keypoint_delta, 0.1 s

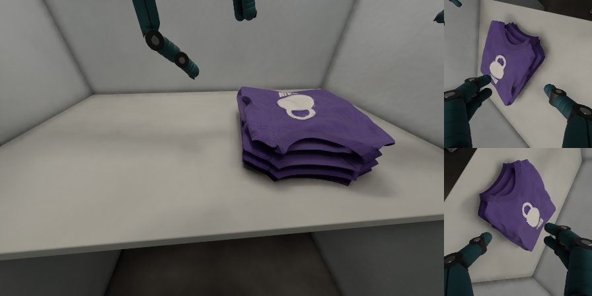R 319 8 224, -43 78 45, -53 -63 57, 82, tips 0 -50 146, 12 49 147, -12 49 147. L -10 6 246, 58 77 26, -71 64 -31, 83, tips 0 51 146, 12 -50 147, -12 -50 147. Base. Head 10 38. Camera 246, 0 62 79, 100 0 0

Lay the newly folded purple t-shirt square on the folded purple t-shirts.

R494490494507506498502494511t500494500i500506500m500506500 L494491496494505497506495503t500505500i500495500m500495500 B500500500
